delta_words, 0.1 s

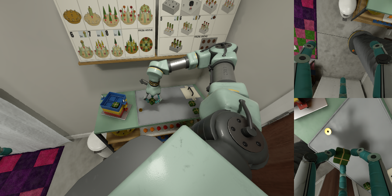R 37 508 442, -3 100 6, 90 0 43, 45, tips 0 -30 146, 27 15 146, -27 15 146. L -441 297 6, 0 100 0, 64 0 77, 142, tips 0 82 147, 71 -41 147, -71 -41 147. Base. Head -39 48. Camera 633, 0 75 67, 100 0 0

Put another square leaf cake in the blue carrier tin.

R left 67 up 20 away 8 tipaway 1 ccw 8 close 15t500507498i490494497m510495497 L right 0 tipaway 0 B500500500
